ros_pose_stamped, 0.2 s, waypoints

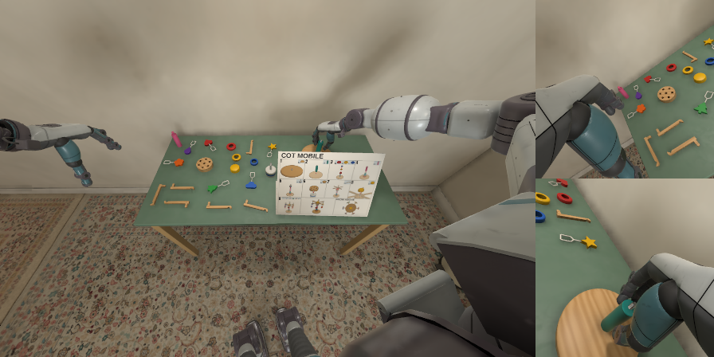R 723 -541 98, 2 1 -100, 95 31 2, 34, tips 21 31 153, 34 85 155, 9 85 154. L 660 333 361, 1 0 -100, -92 39 0, 119, tips 22 14 152, 30 -130 154, 6 -130 154. Base. Head -20 54. Camera 147 -25 774, 55 -20 -81, -34 -94 0
right_pose: {position: {x: 0.7234, y: -0.5414, z: 0.0982}, orientation: {x: 0.585, y: 0.811, z: 0.010, w: 0.003}}
right_gripper: {position: 0.0343}
right_thumb: {thumb_x: 0.0208, thumb_y: 0.0305, thumb_z: 0.1531}
right_index: {index_x: 0.0342, index_y: 0.0850, index_z: 0.1549}
right_middle: {middle_x: 0.0092, middle_y: 0.0855, middle_z: 0.1545}
left_pose: {position: {x: 0.6601, y: 0.3325, z: 0.3614}, orientation: {x: -0.553, y: 0.833, z: 0.000, w: 0.003}}
left_gripper: {position: 0.1190}
left_thumb: {thumb_x: 0.0216, thumb_y: 0.0135, thumb_z: 0.1519}
left_index: {index_x: 0.0299, index_y: -0.1296, index_z: 0.1536}
left_middle: {middle_x: 0.0058, middle_y: -0.1302, middle_z: 0.1545}
base: {forward: 0.0000, left: 0.0000, turn_left: 0.000}
head: {pan: -0.347, tilt: 0.944}

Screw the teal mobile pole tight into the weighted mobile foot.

right_pose: {position: {x: 0.7241, y: -0.5417, z: 0.0985}, orientation: {x: 0.524, y: 0.852, z: 0.010, w: 0.002}}
right_gripper: {position: 0.0346}
right_thumb: {thumb_x: 0.0210, thumb_y: 0.0305, thumb_z: 0.1531}
right_index: {index_x: 0.0342, index_y: 0.0849, index_z: 0.1550}
right_middle: {middle_x: 0.0092, middle_y: 0.0860, middle_z: 0.1547}
left_pose: {position: {x: 0.6600, y: 0.3326, z: 0.3618}, orientation: {x: -0.553, y: 0.833, z: 0.000, w: 0.003}}
base: {forward: 0.0001, left: 0.0001, turn_left: 0.000}
